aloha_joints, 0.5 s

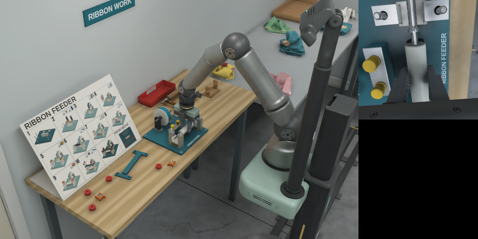R joints -20 33 -20 115 19 35 77, 500 27 62, 0 0 -100, -100 -1 0, 25. Torso joints 558. Base. Camera -328 1265 1174, 47 -67 -58, -81 -58 1
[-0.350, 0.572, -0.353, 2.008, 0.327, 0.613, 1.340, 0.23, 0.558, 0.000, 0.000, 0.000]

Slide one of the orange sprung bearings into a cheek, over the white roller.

[-0.356, 0.559, -0.360, 2.008, 0.321, 0.625, 1.345, 0.33, 0.558, 0.000, 0.000, 0.000]
